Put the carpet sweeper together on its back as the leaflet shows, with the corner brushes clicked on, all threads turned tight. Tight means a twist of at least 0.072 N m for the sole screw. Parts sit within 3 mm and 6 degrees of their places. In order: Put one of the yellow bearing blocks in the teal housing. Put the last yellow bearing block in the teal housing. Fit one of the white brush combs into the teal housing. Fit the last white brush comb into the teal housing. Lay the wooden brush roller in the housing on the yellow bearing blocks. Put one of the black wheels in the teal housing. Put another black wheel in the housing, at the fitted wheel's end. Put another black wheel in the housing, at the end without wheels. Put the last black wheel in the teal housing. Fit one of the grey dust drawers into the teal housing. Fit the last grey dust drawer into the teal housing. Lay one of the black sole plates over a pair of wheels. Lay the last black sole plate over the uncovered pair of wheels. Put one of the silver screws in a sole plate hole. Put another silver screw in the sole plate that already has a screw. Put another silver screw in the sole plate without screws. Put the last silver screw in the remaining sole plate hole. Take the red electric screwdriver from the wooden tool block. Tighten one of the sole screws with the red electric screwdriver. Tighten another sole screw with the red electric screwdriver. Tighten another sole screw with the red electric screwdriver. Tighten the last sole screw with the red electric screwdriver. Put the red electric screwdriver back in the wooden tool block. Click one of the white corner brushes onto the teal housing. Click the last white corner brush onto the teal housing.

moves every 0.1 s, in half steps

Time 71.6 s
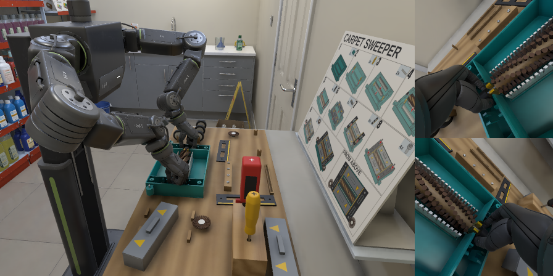C526 R478628424483599502598517491007t513525604i513553605m505537554r492535548l482534544e437547362 L483628481483599502402483509007t512475604i513448605m505462554r492465548l482465544e488538542

Rt500502500i500499500 Lt500498500i500501500
Rt500499500i500501500 Lt500501500i500499500
Rt500498500i500502500 Lt500501500i500499500
Rt500498500i500502500 Lt500502500i500498500
Rt500497500i500503500 Lt500503500i500497500
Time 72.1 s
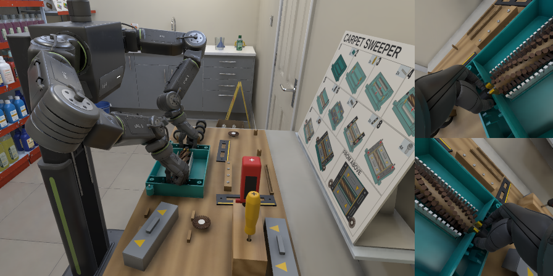C526 R478628424483599502598517491010t512523604i513555605m505537554r492535548l482534544e437547362 L483628481483599501402483509010t512477604i513446605m505462554r492465548l482465544e488539542

Ri500503500 Lt500504500i500496500
Ri500503500 Lt500503500i500496500
Li500496500
Ri500502500
L498496501
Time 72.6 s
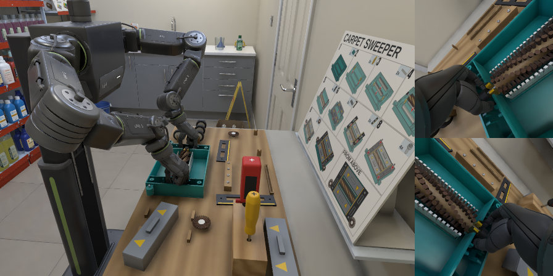C526 R478628424483599502598517491014t512521604i513558605m505537554r492535548l482534544e437547362 L483628481483598501402483509016t512480604i513441605m505462554r492465548l482465544e488539542

R497498502 L498480501
R497496502 L498456501
R497478502 L497426502i500501500
R498456504i500499500 L497402502i500502500m500500501r500500501l500500501e496426515
R499424508499496498500 L497384502i500501500m500501504r500501504e490396507
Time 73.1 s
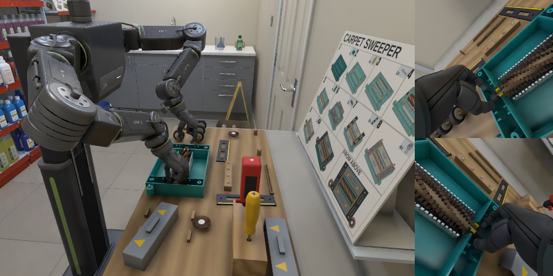C526 R478623424483599502598517491014t512521604i513558605m505537554r492535548l482534544e436546361 L483614481483599501402483509016t512480604i513442605m505462555r492465549l482465544e488531544

R499404520499490498500t500499500m500500503r500500502l500499502 L497376502m500500505l501502503e483378507
R504402547500478497500i500501500m500500505r500500503l501498503 L497374502i500499500m500500505r500500503e474378511
R508420577500462497500m500500505r500499503l500499505 L498374501t501501500m500500502r500500503l500501502e463374509
R515452604499450496500m500500502r500500502 L500374503m500500502r500500502l500500501e455382520
R518482619500442493500m500500502r500500502e593490562 L502372503m500500502l500500501e451400527
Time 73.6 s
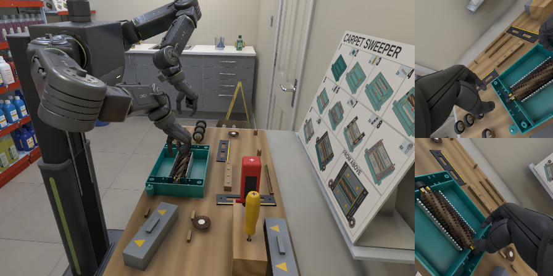C526 R480606438486599498598514515015t512520604i513559605m505537559r492535552l482533549e442538364 L483586481483599501402483509017t513481604i513441605m506463560r492466554l482467547e482504547

R519502627501438494500m500500502r500500502e592500572 L511374509500500500500r500500501l500501502e450422543
R517510628503436493500t501499500l501500501e587504578 L524380517500500497500r500500501l500500501e456452556
R515512629503436493500m500500502r500500502e581506583 L549402534501500494500m500500501l500500502e464478567
R517512628504438492500e573506586 L572428547500500493500r500501501
R517512628505438494500r500500501e566504590 L590458559500500490500
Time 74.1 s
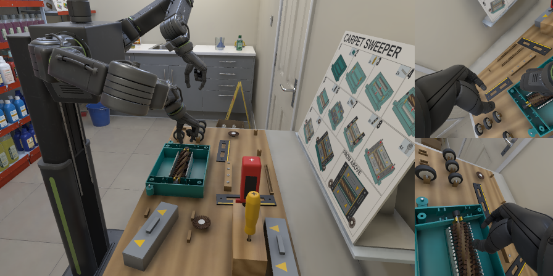C526 R485609466493600493580510559016t513519604i513559605m505536562r492535555l482533550e462538381 L493564486487599501401487509017t513481604i513441605m506463562r492466555l482467550e473494559

R519514627507438495500r500499501e560502595 L601480563498500487500
R519514627508436494500e554496597 L605492565500500486500
R519514627508436494500 L604496564500500486500
R517514625508438494500 L597500561500500486500
R518514622508438497500 L585500555501500487500
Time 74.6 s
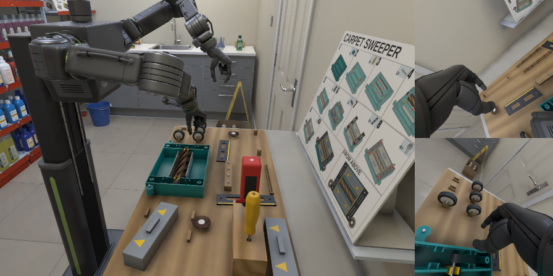C526 R489612494498600495543505590016t513519604i513559605m505536562r492534555l482533550e474537404 L517563500496600500401496510017t513481604i513441605m506463562r492467555l482467550e470499571

R518512615508442497500e525502605 L566500541500500490500
R518508605508448497500e515518594 L544500528500500493500
R513506581508460497500e507528569 L522500514
R509504555508472497500e503524549
R502502528506484498500e501514526
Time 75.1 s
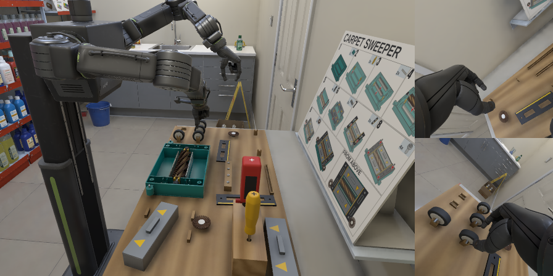C526 R493614513501600499511501599016t513519604i513559605m505536562r492534555l482533550e478539423 L525563505499600500400499510017t513481604i513441605m506463562r492467555l482467550e469502575

hold
hold
L498498497
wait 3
R498500497 L497498495
R497500492 L495498493
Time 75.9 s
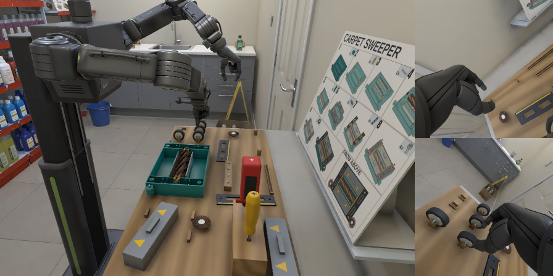C526 R493614514501600500510500600016t513519604i513559605m505536562r492534555l482533550e478540424 L525563505500600500400500510017t513481604i513441605m506463562r492467555l482467550e469502574

hold
hold
hold
hold
R497512502t500501500
R497524502t500504500i500498500
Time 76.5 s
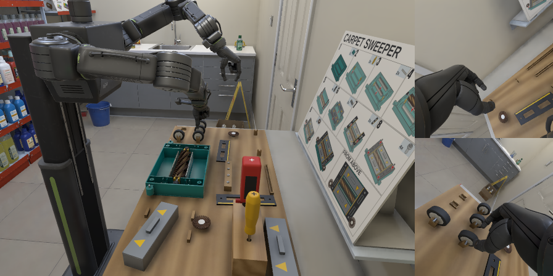C526 R493615514501600500510500600016t513519604i513559605m505536562r492534555l482533550e478540424 L525563504500600500400500510017t513481604i513441605m506463562r492467555l482467550e469502574

R497536502501500502500t500501500i500500501
R497538500t500503500i500499500
R499532498t500499500i500500501
R496522498
hold
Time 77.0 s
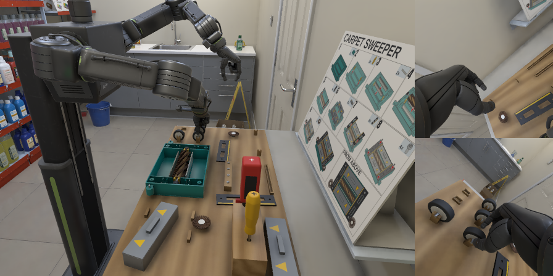C526 R493622514500600500510500600014t513521604i513559606m505536562r492534555l482533550e477546425 L525563504500600500400500510017t513481604i513441605m506463562r492467555l482467550e469502574

R496504498
Ri500500499
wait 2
Rt500502500i500498500
Rt500504500i500497500
Ri500496500
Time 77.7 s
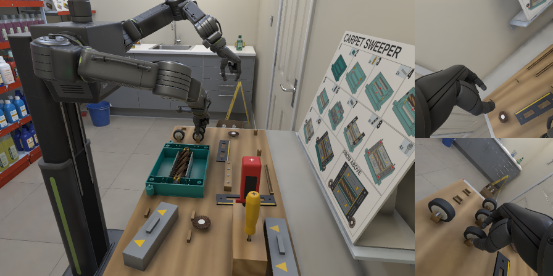C526 R493623514500600501510499600012t513522604i513557605m505536562r492534555l482533550e477546425 L525563504500600500400500510017t513481604i513441605m506463562r492467555l482467550e469502574

Rt500504500i500496500
Rt500503500i500496500
Rt500503500i500496500
Rt499503500i500496500
Rt499504500i500496500
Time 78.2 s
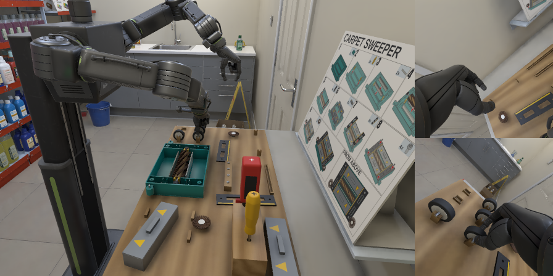C526 R493623514500600501510499600005t513526604i513552605m505536562r492534555l482533550e477546425 L525563504500600500400500510017t513481604i513441605m506463562r492467555l482467550e469502574

Rt499500500i499500500
Rt501504499i501496499m500500499r500500499
R497496500t501507498i501493498m500500497r500500497l500500498
R497478500
R496452498t501508498i501492498m500500497
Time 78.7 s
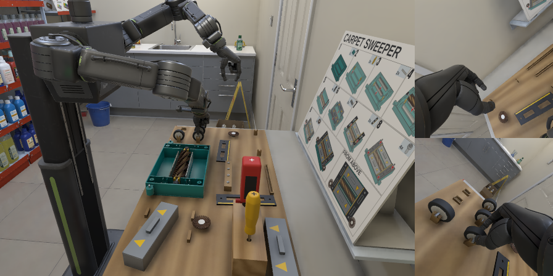C526 R493622514500600500510500600003t513528604i513550605m505537560r492534553l482533548e478546425 L525563504500600500400500510017t513481604i513441605m506463562r492467555l482467550e469502574

R497418495m500500497r500500498l500500498e506448488 L498498497
R498396487r500500498e504432475
R494402457m500500497r500500498l501500498
R492422423
R489456390m500500498r500501498l500501498
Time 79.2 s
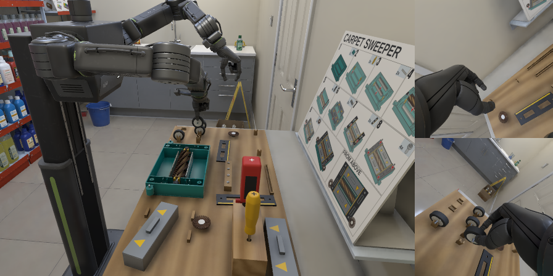C526 R493603508501600501510499600003t513528604i513550606m506537556r492534551l483533546e478533416 L525563505500600500400500510017t513481604i513441605m506463562r492467555l482467550e470502574

R489482373e470484384
R489500366e460494381
R487506364e452500387
R487506364m500501499r499501499 Le500498497
R487508364
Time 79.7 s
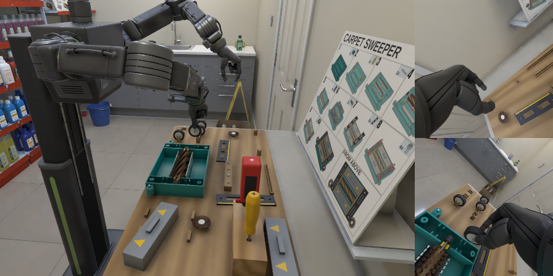C526 R491602479501600501510499600003t513528604i513550606m506537555r492535549l482534544e468530390 L525563504500600500400500510017t513481604i513441605m506463562r492467555l482467550e469502574

R487506364
R487508364 L497500500
R489508366
R489510366497500502500e412514420
R489508366e409512430
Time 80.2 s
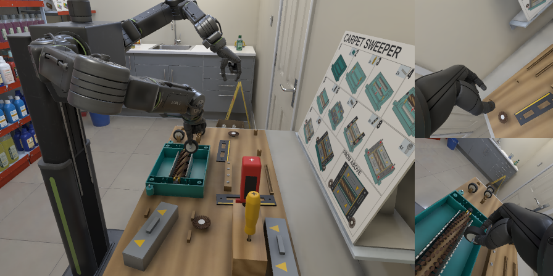C526 R488603450501600501510499599004t513528604i513550606m506538554r491535548l482534544e449534369 L525563504500600500400500510017t513481604i513441605m506463562r492467555l482467550e469502574

R487508367e411508440
R487512374e420508453
R490518389
R494528426
R495534462
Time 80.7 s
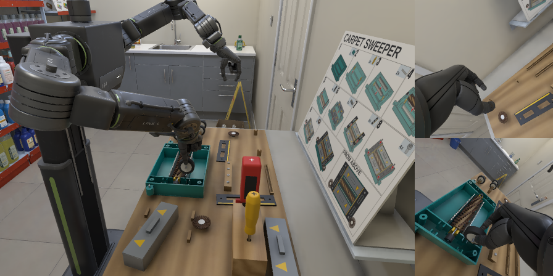C526 R486606424500600501510499599004t513528604i513550606m506538554r491535548l482534544e432536358 L524563504500600500400500510017t513481604i513441605m506463562r492467555l482467550e469502574

R496526488
hold
hold
hold
hold
hold
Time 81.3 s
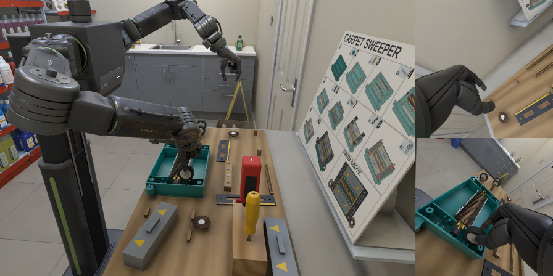C526 R486610423500600500510500600004t513528604i513550606m506538554r491535548l482534544e432537358 L525563504500600500400500510017t513481604i513441605m506463562r492467555l482467550e469502574

R500498503
R499498506
hold
hold
hold
R499498498503500498500
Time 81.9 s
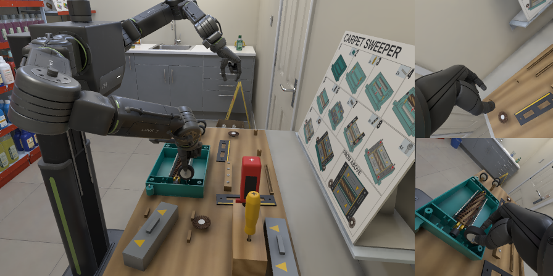C526 R486610423500600500510500600004t513528604i513550606m506538554r491535548l482534544e432537359 L525563504500600500400500510017t513481604i513441605m506463562r492467555l482467550e469502574

R499500498505500497500
R499512498
R498524501
R498534501
R498538501
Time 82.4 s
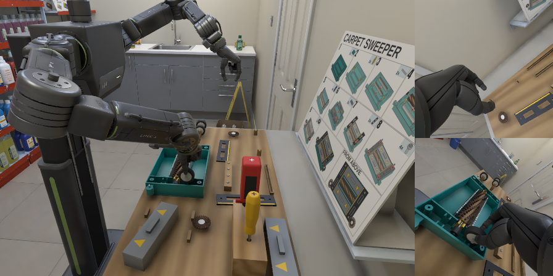C526 R486613423501600502510498599004t513528604i513550606m506538554r491535548l482534544e432539359 L525563504500600500400500510017t513481604i513441605m506463562r492467555l482467550e469502574

R498538501
R498536501
R498530501
R498522501
R498512501
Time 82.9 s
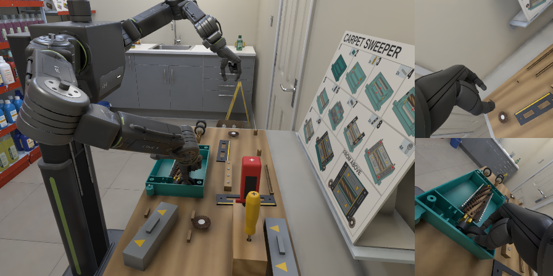C526 R486621423501600502510498599004t513528604i513550606m506538554r491535548l482534544e434543360 L525563504500600500400500510017t513481604i513441605m506463562r492467555l482467550e469502574

hold
hold
Rt501505498i501494498
Rt500502499i500498499
Rt500499500i500501500
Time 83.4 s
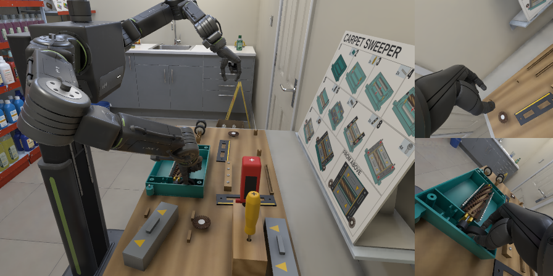C526 R487622423501600502510498599004t513528604i513550605m506538554r491535548l482534544e434543360 L525563504500600500400500510017t513481604i513441605m506463562r492467555l482467550e469502574

Rt500499500i500501500
Rt500498500i500502500
Rt500497500i500503500
Rt500494500i499506500m500500501r500500501l500500501
Rt500493501i499506500m500498503r500500503l500499502
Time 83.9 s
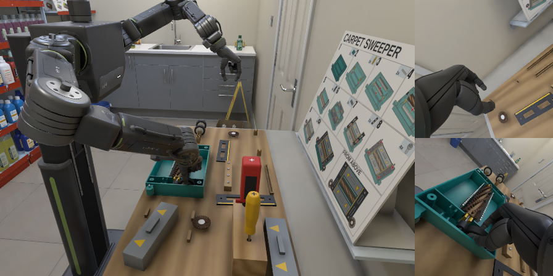C526 R487622423501600502510498599005t513527604i513552605m506538554r491535549l482534545e434543360 L525563504500600500400500510017t513481604i513441605m506463562r492467555l482467550e469502574

Rt500492501i499507500m500500503l501498503
Rt499492501m500498504r500500503
R497498500t499491501i499507501m500499503r500500503l501499502
R497482500t499490501m500499503r500500502
R497460502t499490502i499507502r500500502l500500501e498480497
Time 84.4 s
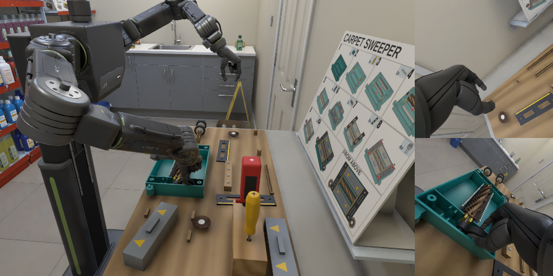C526 R486621423501600502510498599012t512522604i512558605m506536560r491535553l482532548e434542360 L525563504500600500400500510017t513481604i513441605m506463562r492467555l482467550e470502574

R496436515t500500501i500499500m499501503r500499502l500501502e497470495
R491428536t501510499i501492499m500501501r500499501l500501500e504468499
R485448569t501505499i501496499m500501502r500499501l500500501
R482476599t500502500i500499500l500500501
R478498618
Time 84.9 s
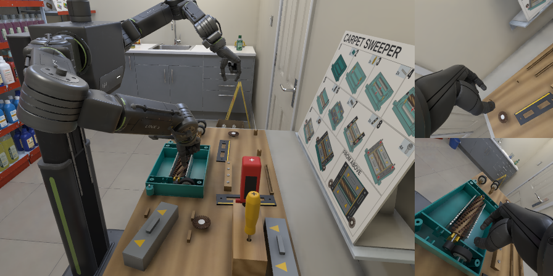C526 R485610433501600502510498599010t513523604i513555605m506537562r492534555l482533550e437537361 L524563504500600500400500510017t513481604i513441605m506463562r492467555l482467550e469502574

R479504625e585492555
R477504627e588490562
R476504625500498500500
R476506625
R474506626500500500500
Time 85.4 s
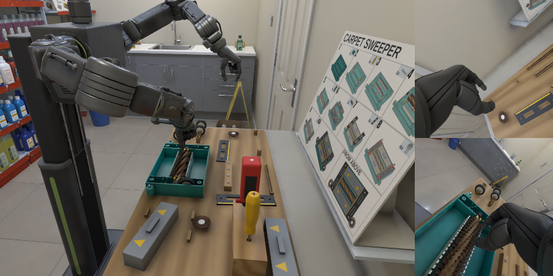C526 R481611460501600501509499600011t512523605i513556605m506537563r492534555l482533550e456536374 L525563504500600500400500510017t513481604i513441605m506463562r492467555l482467550e469502574

R474506626
R476504625
R476506625
R476506625
R479506625500500500500
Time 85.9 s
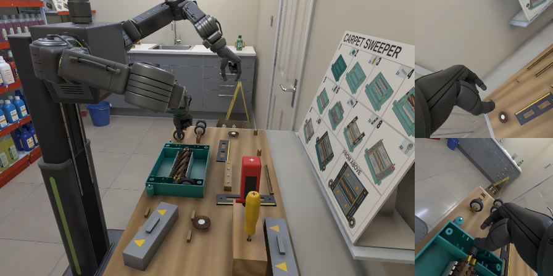C526 R476613488500600500509500600011t512523605i513556605m506537563r492534555l482533550e470542395 L525563504500600500400500510017t513481604i513441605m506463562r492467555l482467550e469502574

R477504624
R479504615e526530609
R480504603500500497500e518522598
R484502578
R488502552
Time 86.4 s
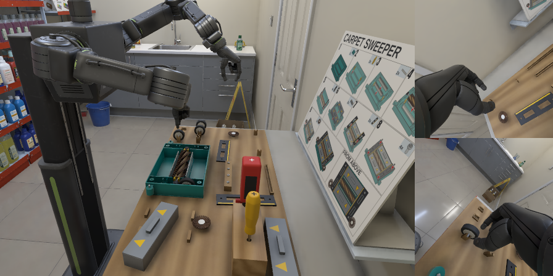C526 R472614512500600499509501600011t512523605i513556605m506537563r492534555l482533550e476548418 L525563505500600500400500510017t513481604i513441605m506463562r492467555l482467550e469502574

R494500526
R497500510
hold
hold
hold
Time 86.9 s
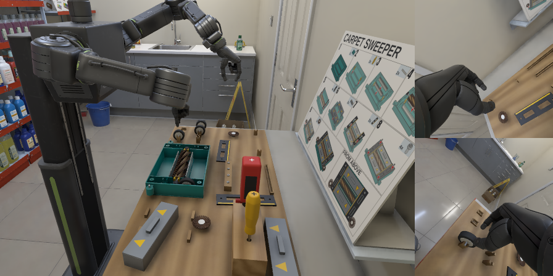C526 R472614516501600500509500600011t512523605i513556605m506537563r492534555l482533550e476549421 L525563504500600500400500510017t513481604i513441605m506463562r492467555l482467550e469502574

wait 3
R497500495
hold
R498500497
hold
hold
R500512500t500497500i500502500
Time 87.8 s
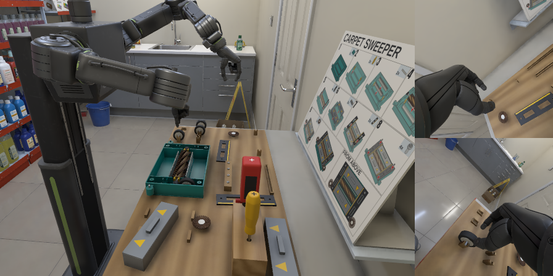C526 R472614516501600500509500600011t512523605i513556605m506537563r492534555l482533550e476550421 L525563504500600500400500510017t513481604i513441605m506463562r492467555l482467550e469502574

R502524499501500502500
R500536500
R499538498
R499534498
R499522498
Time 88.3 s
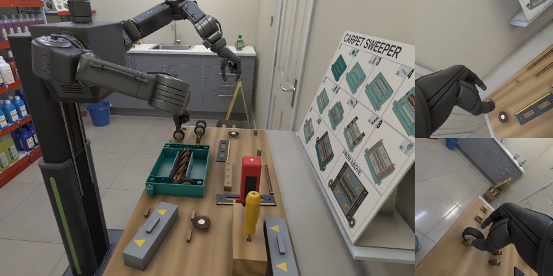C526 R472621516500600500509500600015t512520605i513558605m506537563r492534555l482533550e475554422 L525563504500600500400500510017t513481604i513441605m506463562r492467555l482467550e469502574

R497512500
hold
hold
hold
Rt500505500i500497500
Rt500507500i500495500
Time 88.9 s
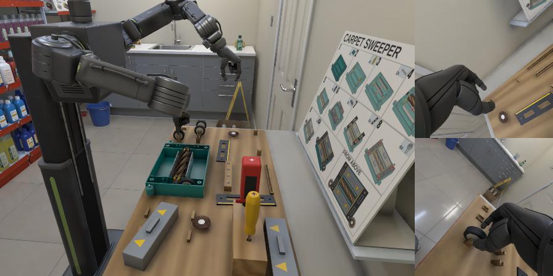C526 R472623516500600500509500600014t512520605i513558605m506537563r492534555l482533550e475555422 L525563504500600500400500510017t513481604i513441605m506463562r492467555l482467550e469502574

Ri500495500
Rt500506500i500495500
Rt500506500i500495500
Rt500506500i500495500
Rt500503499i500498499
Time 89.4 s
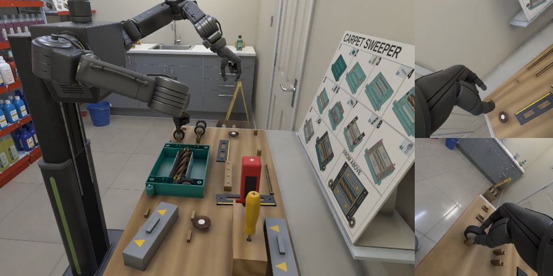C526 R472623516500600500509500600004t512528605i513552606m506537563r492534555l482533550e475555422 L525563504500600500400500510017t513481604i513441605m506463562r492467555l482467550e469502574

Rt501507498i501494498m500500499r500500499l500500499
R499496498t501509497i501492497m500500497r500500497l501500498
R498478497t501509497i502491497
R498452497m500500497l501500498
R497420495m500500497r500500498l500500498e512446489
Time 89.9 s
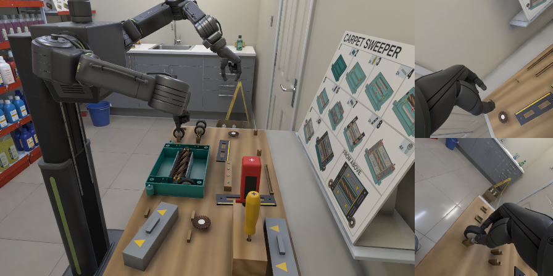C526 R472619516500600500509500600002t513529605i514551605m506537560r492534553l482533548e476553421 L525563504500600500400500510017t513481604i513441605m506463562r492467555l482467550e469502574

R497398490r500500498e513430484
R496402459m500500497r500500498l500500498e506428454
R495422423e494442419
R493456390m500500497r500501498l501501498e480458392
R493482373e466472379
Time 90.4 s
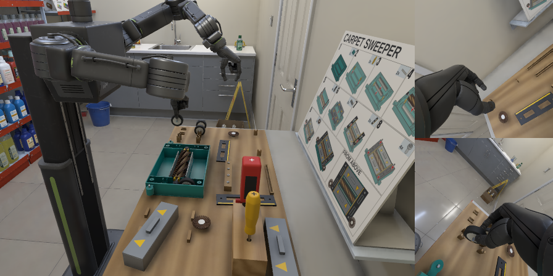C526 R472601505501600501509499600003t513529605i514551605m506537556r492534550l482533545e476540409 L525563505500600500400500510017t513481604i513441605m506463562r492467555l482467550e469502574

R493500365e454480376
R493506365e442484377
R493508365i500492498r500501499l500501499e432478379
R493508365
R493508365
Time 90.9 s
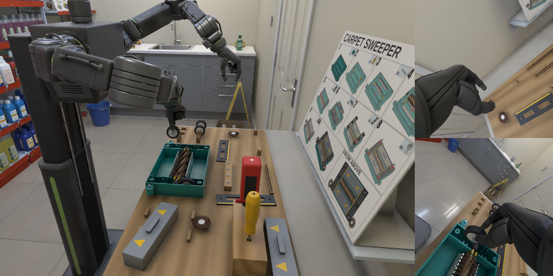C526 R471602475501600501509499600003t513529605i513551606m506537554r492535548l482535544e462536381 L525563504500600500400500510017t513481604i513441605m506463562r492467555l482467550e469502574

R493508365
R493508365
R493508365
R493508365
R492508368
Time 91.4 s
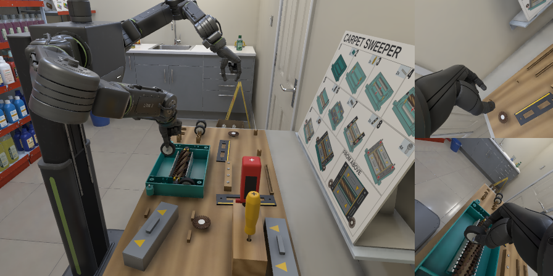C526 R469604446501600501509499600002t513529605i513551606m506537554r492535548l482535544e437534361 L525563504500600500400500510017t513481604i513441605m506463562r492467555l482467550e469502574

R493512375
R493518390e412504469
R496528425e452500485
R498534462e488502496
R499526488e504508502
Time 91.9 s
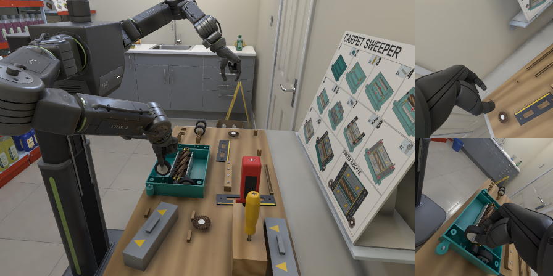C526 R468608425500600501509499600002t513529605i513551606m506537554r492535548l482535544e420535354 L524563504500600500400500510017t513481604i513441605m506463562r492467555l482467550e469502574

Re506502501
hold
hold
hold
hold
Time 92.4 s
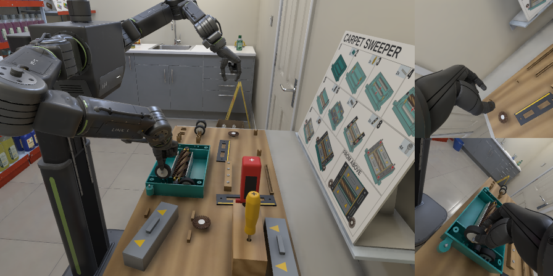C526 R468610425500600500509500600002t513529605i513551606m506537554r492535548l482535544e420536354 L525563504500600500400500510017t513481604i513441605m506463562r492467555l482467550e470502574

hold
R500500503
hold
hold
hold
R498498501504502499500
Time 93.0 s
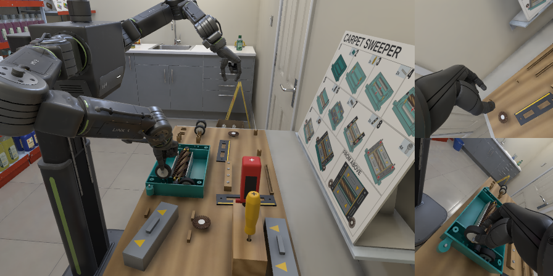C526 R468610425500600500509500600002t513529605i513551606m506537554r492535548l482535544e421536354 L525563504500600500400500510017t513481604i513441605m506463562r492467555l482467550e470502574

R499498498506502498500
R499498498506502498500
R499500498
R498512501
R498524501
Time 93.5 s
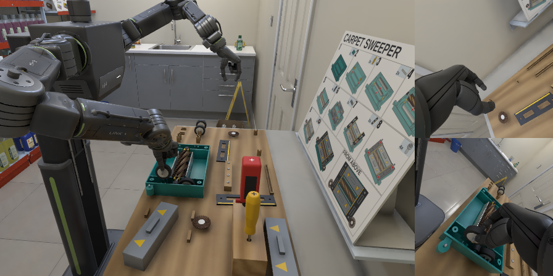C526 R469611424501600504510496599002t513529605i513551606m506537554r492535548l482535544e419536354 L525563504500600500400500510017t513481604i513441605m506463562r492467555l482467550e470502574

R497534502
R498536501
R498536501
R498534501
R496528501
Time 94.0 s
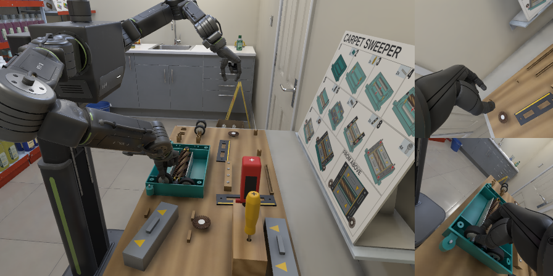C526 R469619424501600504510496599002t513529605i513551606m506537554r492535548l482535544e423539355 L525563504500600500400500510017t513481604i513441605m506463562r492467555l482467550e470502574

R496522501
hold
R498504501
hold
hold
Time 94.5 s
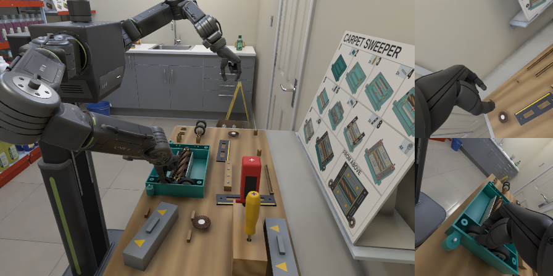C526 R468622424501600504510496599002t513529605i513551606m506537554r492535548l482535544e424540355 L525563504500600500400500510017t513481604i513441605m506463562r492467555l482467550e469502574

R498500501t501504499i501495499 L487516509499514498500t500498500
Rt499500500i500499500 L476536517499532498500t500493499i500504500m500500499r500499499l500500499
Rt500499500i500501500 L460562531500554500500t500499500i500499500m499500500r500499500l501500500
R498500504t500498500i500501500 L450580540500572500500t500495499i500504499m500500499r500500499l500500499
Rt500497500i500502500 L443594548500584500500t500503500i500499500m500500501r500500501l500500501e451580583
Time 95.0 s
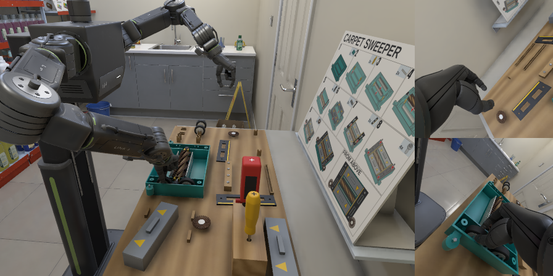C526 R469622424501600504510496599003t513529604i513552606m506537554r492535548l482535544e424540356 L519572508500600500407500537012t513478604i513442605m505463562r492466555l482467550e466509583

R498496504t500496500i500504500 L437600549500590500500e448588576
R498482501t500492500i499508500m500499502r500499502l500499502 L437602549500590500500e449588566
R498464501t500491500i499508500m500500504r500499504l500499503 L437602549498592501500e456572548
R498448501t500494500m500500503r500499503 L437602549498592501500e465556534
R497444500498500501500t500499500i500500499m500500502 L439602548497590500500
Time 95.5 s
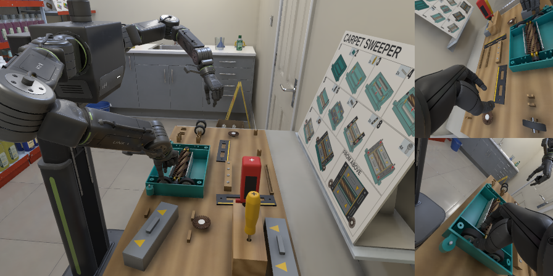C526 R469618425501600504510496599014t513521604i512559606m506537557r492534551l482534546e422538355 L507593518500600501446499584015t513480604i513442605m505463562r492466556l482467550e455526597

R497456500496500501500i500498500m500500502r500500502l500500501 L441596544497586500500
R500472500493500500500l500500501 L446588541498578501500
Rt500501500l500500501 L459568532500562500500
R500496500496500501500m499500502r500500502l500500501 L472546522500544500500
R497498500l500500501 L484524512500526500500
